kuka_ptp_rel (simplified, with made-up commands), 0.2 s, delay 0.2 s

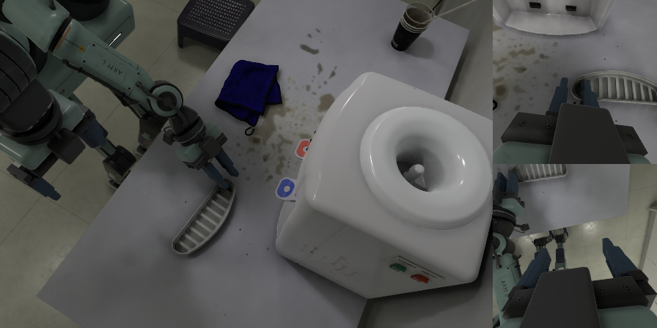R joints 10 2 12 94 -21 77 4, 328 -277 275, 0 0 -100, 0 -100 0, 94. L joints -74 84 -71 97 -53 -20 107, 492 -91 37, 73 -10 -68, -14 -99 0, 26. Torso joints 277. Camera 637 -353 794, -15 38 -91, 86 50 7

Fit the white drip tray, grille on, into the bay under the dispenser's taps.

R: PTP_REL {A1 0.00, A2 -0.12, A3 0.01, A4 0.12, A5 0.01, A6 -0.03, A7 0.01}
L: PTP_REL {A1 -0.09, A2 0.00, A3 -0.04, A4 0.12, A5 0.14, A6 -0.04, A7 -0.11}
